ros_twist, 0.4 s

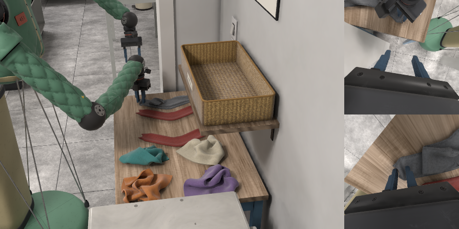R 558 282 794, 5 -1 -100, 95 -31 5, 22. L 507 443 951, 6 -34 -94, -98 -19 0, 59. Base. Camera 861 -1635 1871, -6 85 -52, 100 6 -3

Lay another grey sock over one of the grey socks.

right_twist: {linear: {x: 0.014, y: -0.004, z: 0.000}, angular: {x: -0.05, y: -0.13, z: 0.00}}
right_gripper: {position: 0.010}
left_twist: {linear: {x: 0.000, y: 0.000, z: 0.000}, angular: {x: 0.00, y: 0.00, z: 0.00}}
left_gripper: {position: 0.059}
cmd_vel: {linear: {x: 0.000, y: 0.000}, angular: {z: 0.000}}
